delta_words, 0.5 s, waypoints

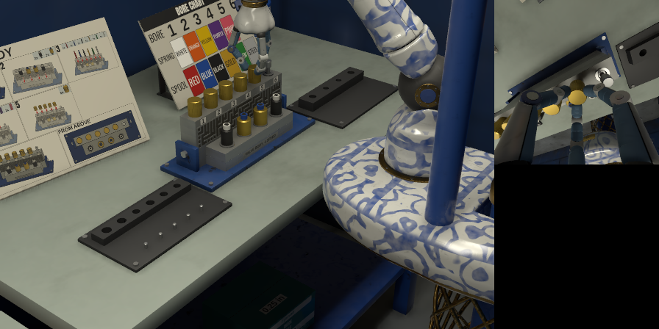R 10 768 1710, -1 100 0, 99 1 -13, 24, tips 0 -19 145, 17 10 146, -17 11 146. Base. Camera 938, 0 52 86, 100 1 0

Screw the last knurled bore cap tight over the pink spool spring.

R left 2 up 1 near 2 cw 55 tipleft 1 close 14t500518491i475486484m523485484 B500499500
